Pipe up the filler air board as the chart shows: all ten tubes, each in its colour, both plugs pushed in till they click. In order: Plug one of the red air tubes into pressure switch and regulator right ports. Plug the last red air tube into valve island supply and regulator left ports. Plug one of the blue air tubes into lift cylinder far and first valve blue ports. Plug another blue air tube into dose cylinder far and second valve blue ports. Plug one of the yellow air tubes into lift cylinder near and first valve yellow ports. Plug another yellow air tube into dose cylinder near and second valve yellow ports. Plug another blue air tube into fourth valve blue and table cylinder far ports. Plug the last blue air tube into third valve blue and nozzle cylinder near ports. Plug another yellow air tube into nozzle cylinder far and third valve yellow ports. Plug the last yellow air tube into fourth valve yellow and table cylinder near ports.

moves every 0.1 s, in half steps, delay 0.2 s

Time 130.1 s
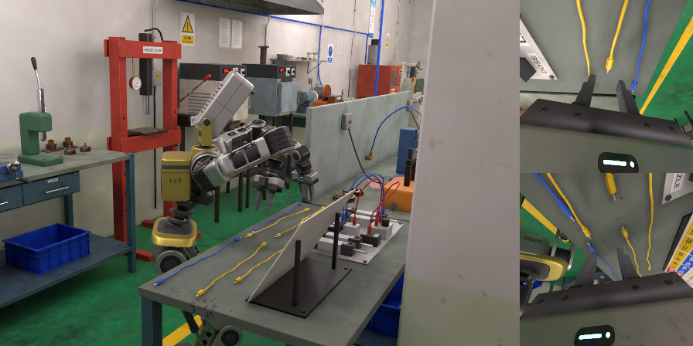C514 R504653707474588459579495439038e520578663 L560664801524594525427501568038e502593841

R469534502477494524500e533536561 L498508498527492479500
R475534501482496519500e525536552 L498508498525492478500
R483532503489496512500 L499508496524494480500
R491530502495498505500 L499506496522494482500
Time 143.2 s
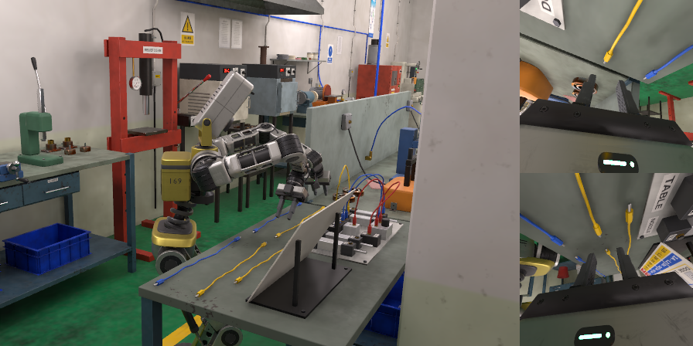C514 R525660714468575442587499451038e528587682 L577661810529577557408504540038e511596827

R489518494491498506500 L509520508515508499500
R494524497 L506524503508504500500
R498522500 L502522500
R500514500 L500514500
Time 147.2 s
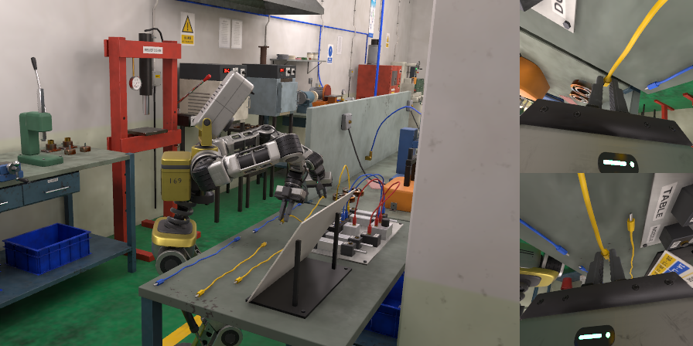C514 R529661717478588459585497447013e526583674 L578661807528585544405520523013e510598831

R522460512521502484500 L505460485471478490500
R526456513523504484500 L507454483471478492500
R528452514523504484500 L510450482471480492500
R530452514521504484500e477480469 L510450480471480492500
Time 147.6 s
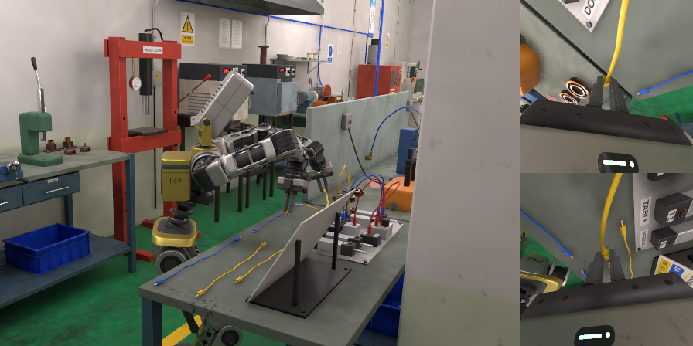C514 R534652720490597477583495444013e522579665 L579651803528592527405530499013e507596834

R533450517521504484500 L512450478471478492500
R537448517522504482500 L517448477471478492500
R539446518522504482500 L519444475473480491500e499482494
R541446518521504484500 L523444474473480491500e500482490
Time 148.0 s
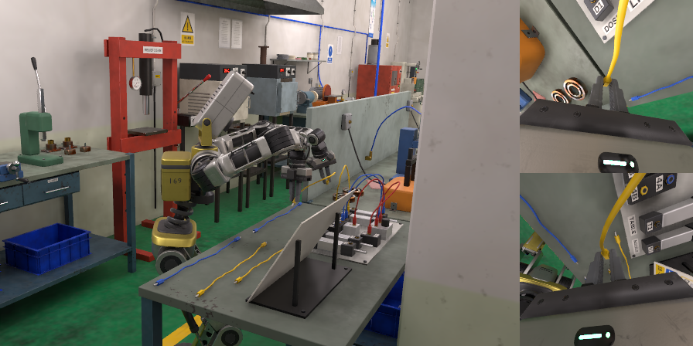C514 R541640723503600494580494441013e517576659 L582640798531595511409533476013e506594835

R545448519523504484500 L526446472471480492500e505488487
R551452520523502484500 L530452469471480492500
R557456521521502484500 L539456465471478490500
R561464524521504484500 L544464462471478490500
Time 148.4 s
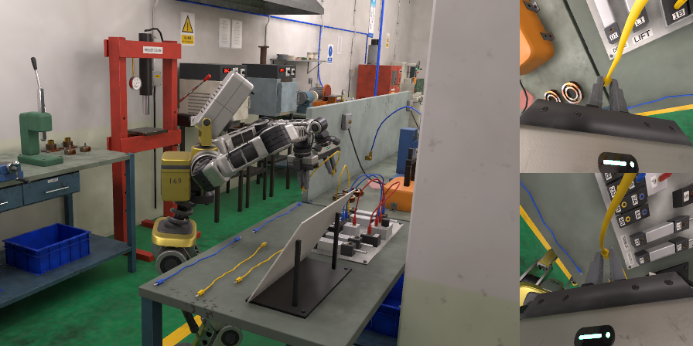C514 R550630727513599509578495438013e515575655 L586629793535593497415531458013e507591832

R563474524522504482500e502504498 L546478462471480490500
R559490524522504482500e503508496 L543494466471480490500
R553516520524504482500 L539520469471478490500
R550540518523504484500 L534544474471478492500
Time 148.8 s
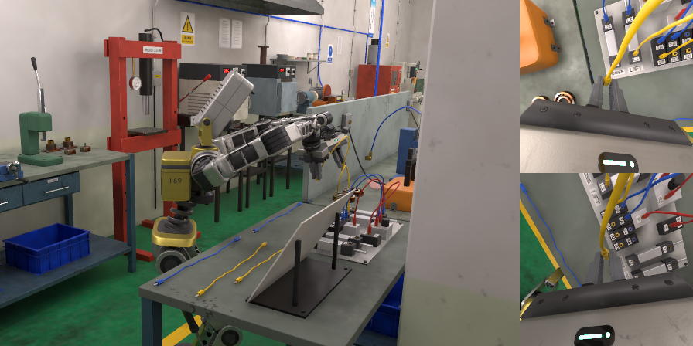C514 R563623732526593525576496435013e516576655 L596622785543589484425525438013e511593826

R542556516521504484500 L529560477471480492500
R534566515522504482500 L523566484471480490500e497540524
R524574511524504482500e505538476 L516570489471480490500
R515578507521504484500 L510574490473480493500
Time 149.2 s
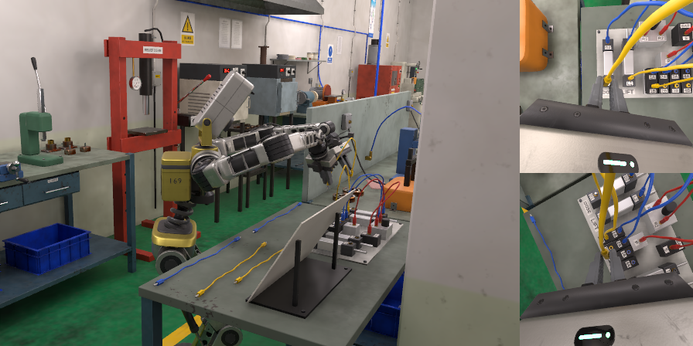C514 R574633736538584539574497432013e518585651 L603633779552581473438514423013e512601829

R509576506517502487500 L509572494477484493500
R507568507512502492500 L509566496485488495500
R505552505507500495500 L507552497493494497500
R502538502 L505536497
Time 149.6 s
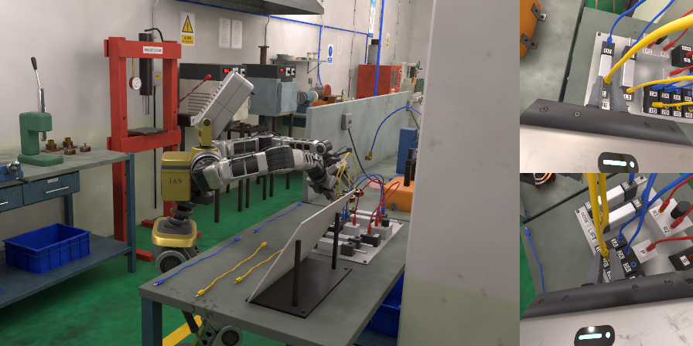C514 R577651738549572550572500430013e520593648 L606650777561571466451501413013e510611833

R500522500 L502520498
R500510500 L500510500500500500500
R500504500
L500502500
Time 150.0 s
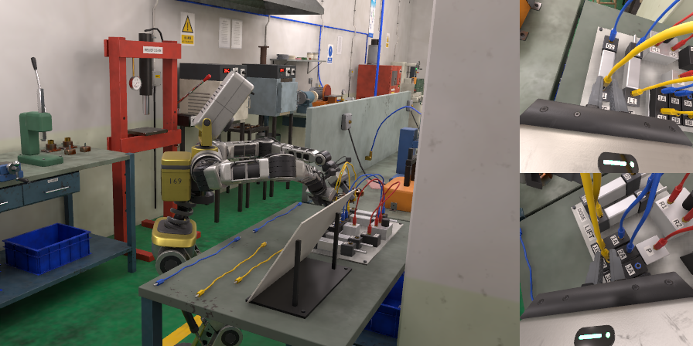C514 R578656739549571551572500431013e521597648 L607656777562570466452500413013e511614833

hold
hold
hold
R500502500 L498506500
R500506500 L496512499
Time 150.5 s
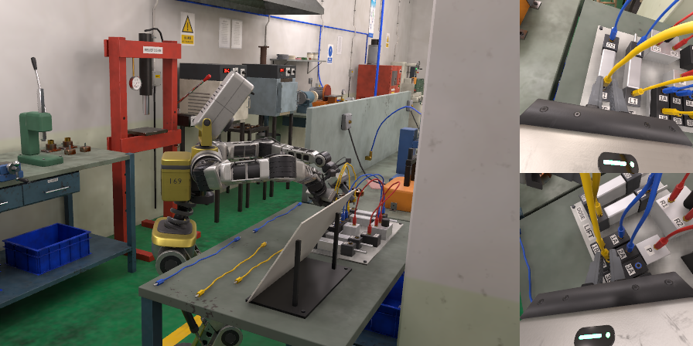C514 R578657739549571551572500431013e521597648 L607656777562571466452500413013e511614833

R500510500 L498514502
R500510500 L500512500
R500510500 L500510500
R500510500e502500502 L500510500
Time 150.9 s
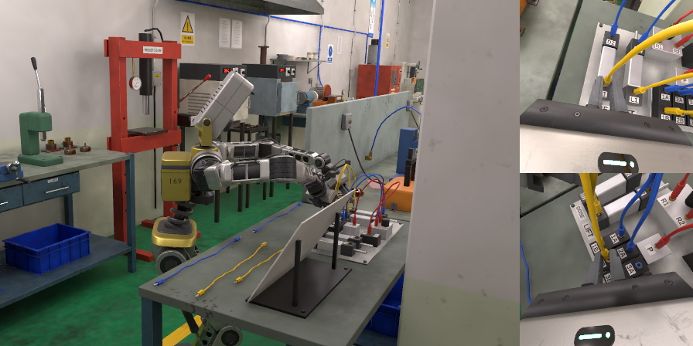C514 R578659739549571551572500431013e522598648 L606659777562571466452500413013e511616833

R500512500e502500502 L500512500
R500510500 L500512500
R500512500 L500512500500500502500
hold
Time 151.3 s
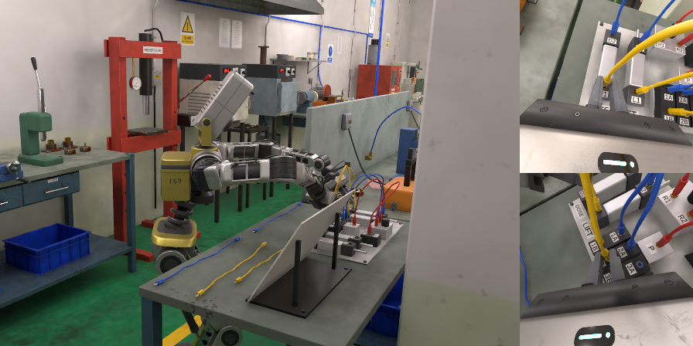C514 R577660739549571551572500431013e522598649 L606660777563570466452500412013e511616833

hold
R500512500 L500512500
R500516500 L500518500
R502522500 L500522498
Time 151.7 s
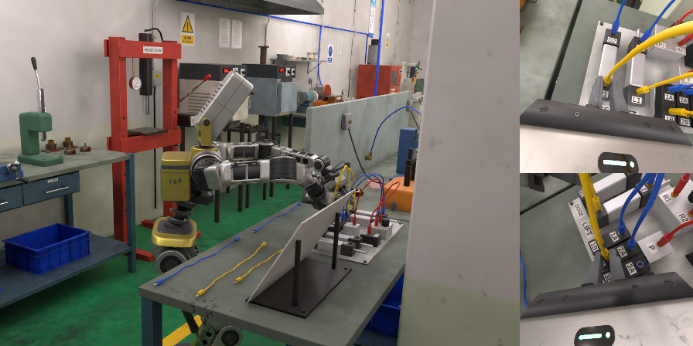C514 R577661739549570551572499431013e522599649 L606661777563570465452500412013e511617833

R502522500 L500522498
R502526502 L500526498
R502528502 L500530498
R502528502 L500532498
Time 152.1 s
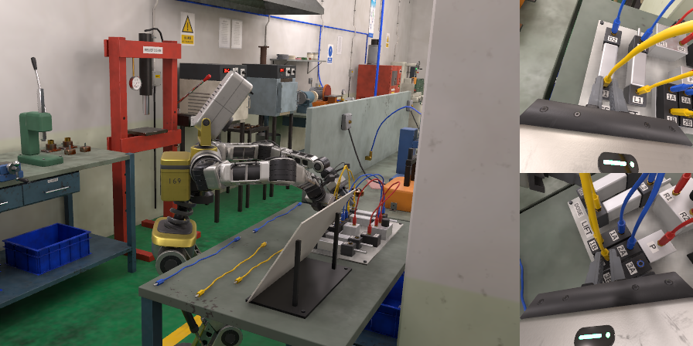C514 R577662739550570551572499431013e522600649 L606662777564569465452500412013e510618833

R502522502
L500524498
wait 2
R502512500 L500512498
R500502500499500504510 L500502498501500506510
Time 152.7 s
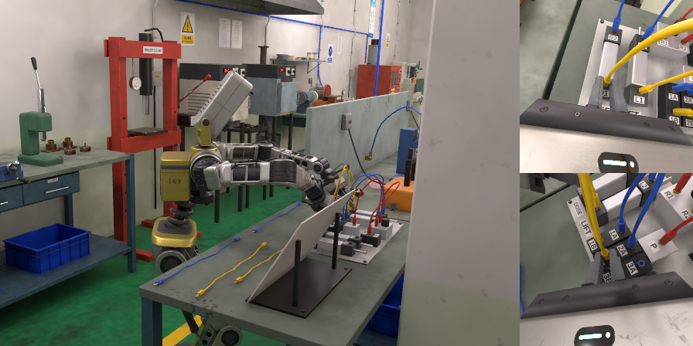C514 R577663739550570551572499431013e522601649 L606663777564569465452500412013e510618833

R500500500499500504507 L500500500501500504507
hold
L498496500
R500498500
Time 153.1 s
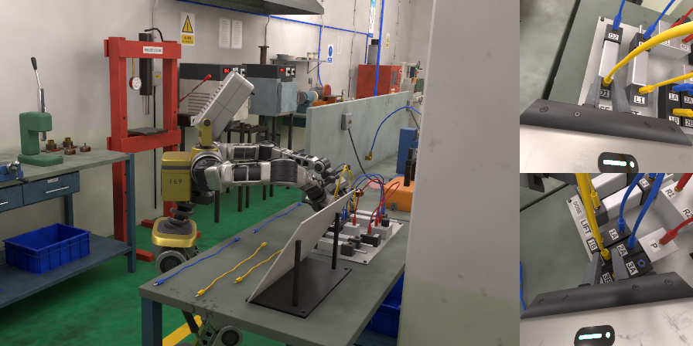C514 R577663739549571551572501431020e522600649 L606663777562571466452500412020e511618833

R497492495 L495494503
R490484490 L486486508e491482517
R479474480498500500500e482478478 L475474515502502500500
R470468476495500503500 L468466520506504503500
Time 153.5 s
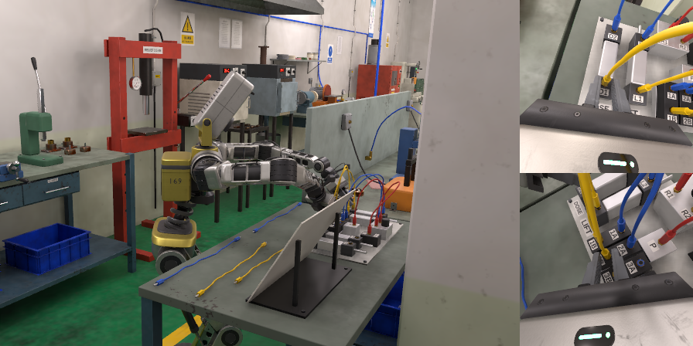C514 R576660737549571551572500431020e521599647 L604661778562571466452500412020e510616834

R463474479490500508500 L465472524511508504500
R461486482486498511500 L465486524519514506500
R460492486481498515500 L467492524525518509500
R458496488479498516500 L469494523527520509500
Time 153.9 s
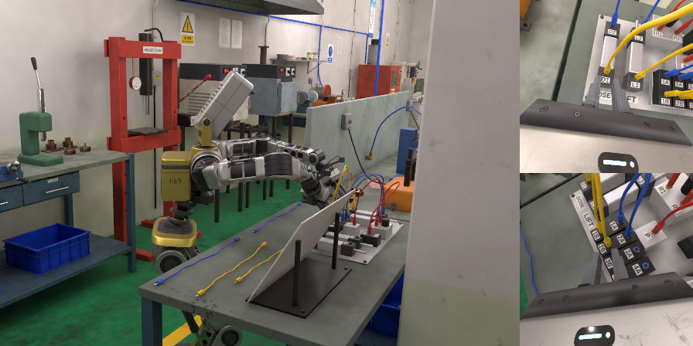C514 R568655732544578545573499431020e517593644 L596655783557576469445508417020e506611840

R457498492478496518500 L469498525529522510500
R457500492478496518500 L468500526529522510500
R457500492478496518500e502472523 L468502526529520510500
R456502494478498518518 L468502526529520510518
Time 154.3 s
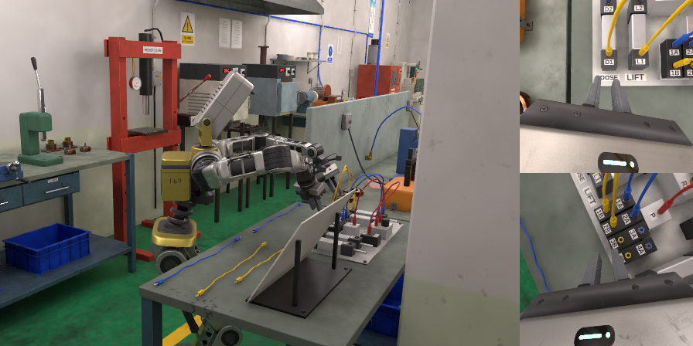C514 R558655730532589532575497433020e517588647 L589655789547586478431520430020e504607841

R456504494476498518500 L470502527529520510500
R456504494479496516500 L470502527529520510500
R456504494479496516500 L470504527529520510500
R456504496478498518500 L470504527529522508500
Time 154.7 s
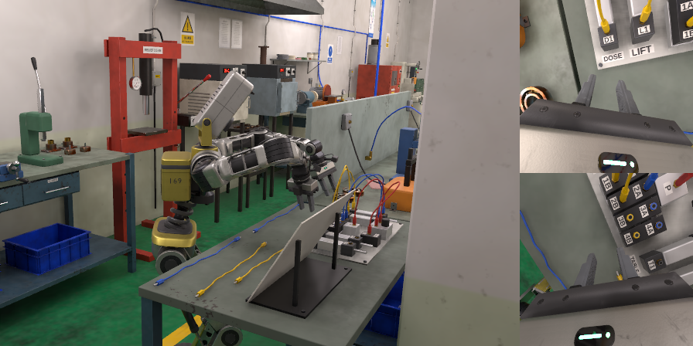C514 R550655729521596518576496435038e518583652 L583655794539592490421527445038e504603842

R456504498478498518500 L470504529529522508500
R456506496478496518500 L470504529529520510500
R456506496478496518500e509486538 L472506529529520510500
R456506496479498516500 L472506529529520510500
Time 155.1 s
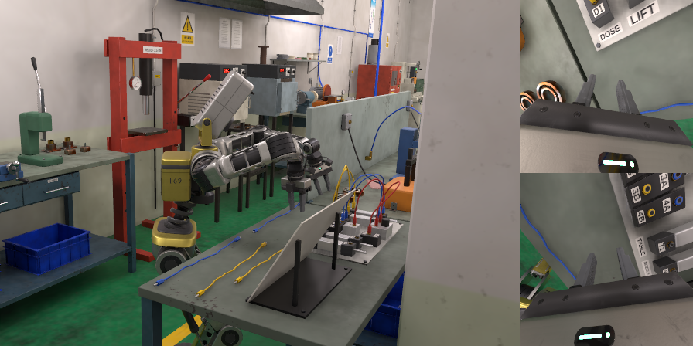C514 R540656728507600502578496438038e520581659 L577656800532594505412532466038e502601842

R458506498479498516500 L472506529529520510500
R458506498478496518500 L472506529529520510500e496484499
R458506498478496518500 L472508529529520510500e496484499
R456506496479498516500 L472506527529520508500
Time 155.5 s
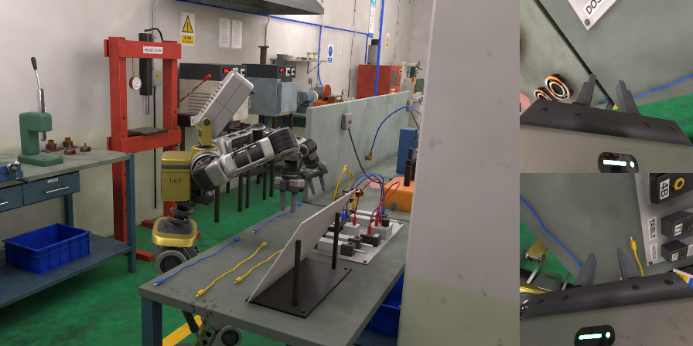C514 R530657727494599486580496440038e522579668 L570657807528594521406531487038e501598843

R456506496479498516500 L472506527529520510500
R456506498478496518500 L474506530529520510500
R458504498478496518500 L474506530529520510500
R458504498478498518500 L472506529529520510500
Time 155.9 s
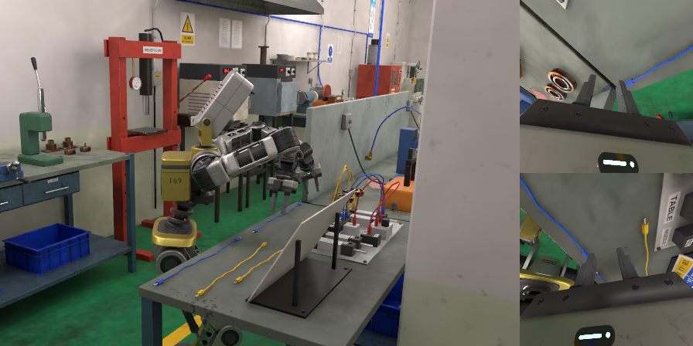C514 R519659726480592467582497443038e525580677 L564659814526588539403523511038e500596843

R458506496479498516500e506508544 L472504527529520510500
R458506496479496516500e503508545 L474504528529522508500
R456504496478496518500 L474504528529522508500
R458504496478498518500 L475506526527520509500
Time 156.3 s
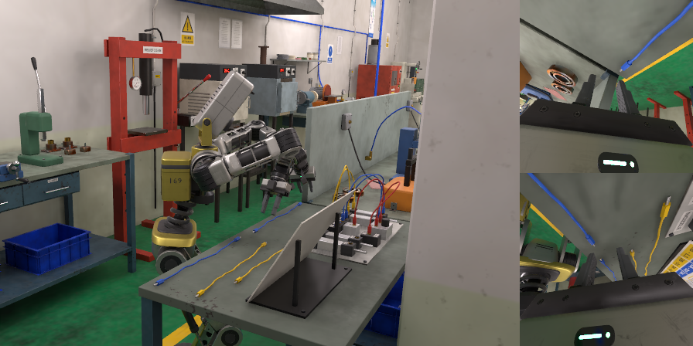C514 R511660726472584454584498445038e526582686 L558660819528581552405514529038e499595844

R464508497481498515500 L479510522525516509500e501492496
R470512498486498511500 L482514519521514506500
R482520499491498506500 L490520510511508504500
R492524498495500503500 L495524505504504503500
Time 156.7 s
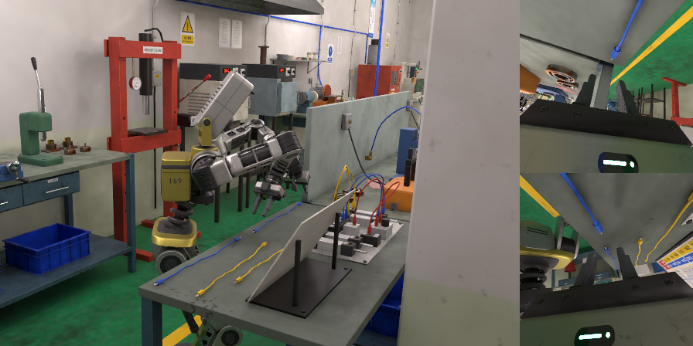C514 R502662725463572441585500447038e527587694 L553662825531572563410501544038e499594844

R498520500 L500520502502502500500
R500514500 L500514500
hold
hold
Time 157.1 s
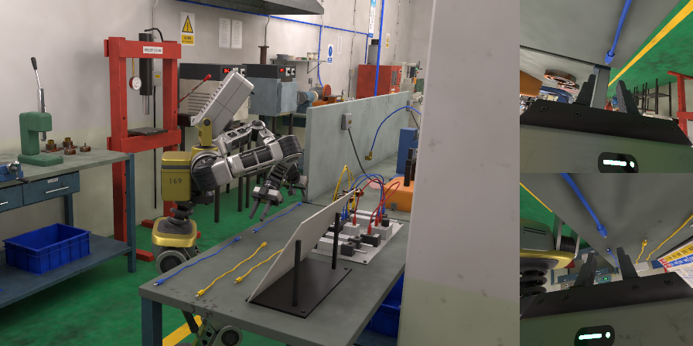C514 R502666725462571440585500447038e528590696 L553666825531571563410500544038e499596844

hold
R500510500500496500482 L500510498500500500482
R500520500500492500500 L500520498
R500528500500490500500 L500526498500502500500
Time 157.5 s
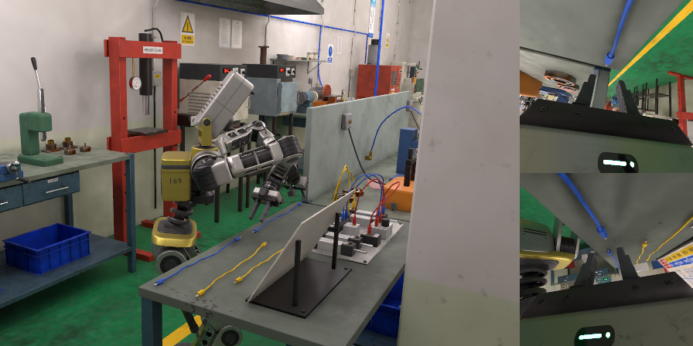C514 R502667725463571440585500448037e528591697 L553667825531571563410500544030e500596844

R500532500500492500500 L500530498
R500530500500494500500e501514516 L500530498500502500500
R502528500500496500500e499508514 L500526498
R500520500e500510508 L500520500
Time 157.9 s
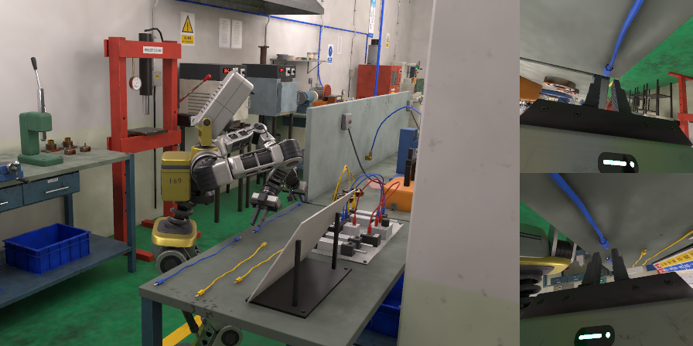C514 R502673725467571437588500453020e529594700 L553673824532571563411500546020e502599843

R500514500 L500514500
R500510500 L500508498
R500506500 L500506500
hold
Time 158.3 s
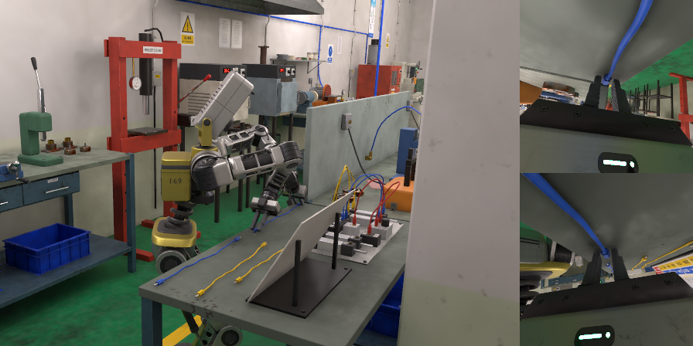C514 R502677725467570437589500454020e529596701 L553676824532571563411500546020e502601843

hold
R500504500500500500480 L500500500500500500480
hold
hold
hold
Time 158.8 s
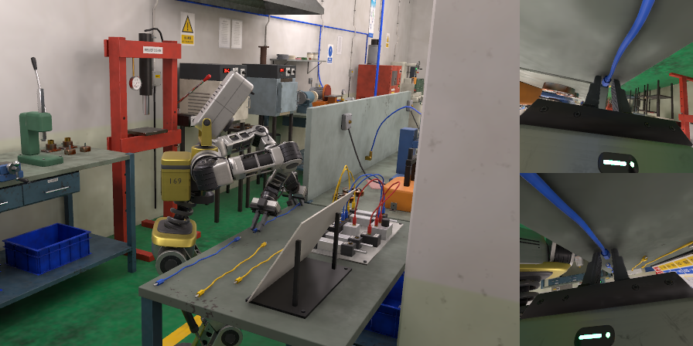C514 R502677725467570437589500454013e529596702 L553677824532571563411500546013e502601843

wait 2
R500496500 L500492500
R502486500502500498500 L500484498
R506474499505502497500 L498474491496498499500
R511470498505504493500 L493470482491494496500
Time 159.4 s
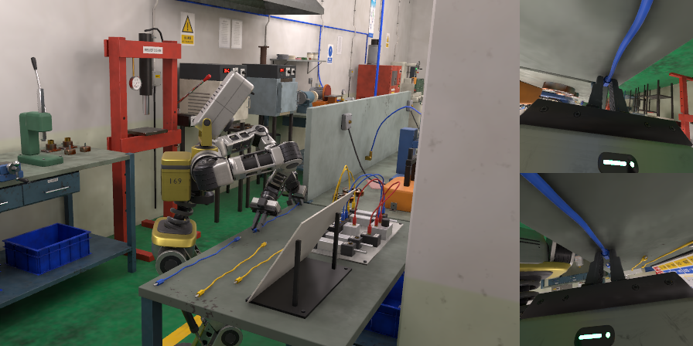C514 R502675725468571438589500454013e529595701 L553674824532571562411500546013e502601843

R519474496511506488500 L489476473483486495500
R526482491514508482500 L484488466477482493500
R531488490516510479500 L485494460473480493500e495496505
R531490490518512479500 L486496459471480492500e495496505
